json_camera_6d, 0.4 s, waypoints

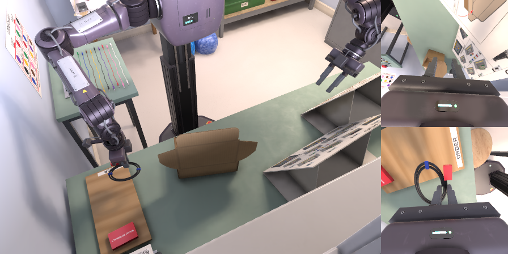R -239 131 951, 9 63 77, -18 -75 63, 13. L 484 -149 929, -47 75 47, 50 66 -56, 36. Base. Camera 1764, -6 -63 -78
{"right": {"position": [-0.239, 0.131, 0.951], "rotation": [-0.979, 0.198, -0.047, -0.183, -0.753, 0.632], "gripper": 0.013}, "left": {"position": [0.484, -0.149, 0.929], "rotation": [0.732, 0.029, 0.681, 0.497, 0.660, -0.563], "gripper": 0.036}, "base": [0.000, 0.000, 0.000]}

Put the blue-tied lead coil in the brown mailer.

{"right": {"position": [-0.196, 0.060, 0.987], "rotation": [-0.985, 0.174, -0.008, -0.139, -0.761, 0.634], "gripper": 0.007}, "left": {"position": [0.483, -0.150, 0.929], "rotation": [0.732, 0.029, 0.681, 0.498, 0.660, -0.563], "gripper": 0.036}, "base": [0.000, 0.000, 0.000]}
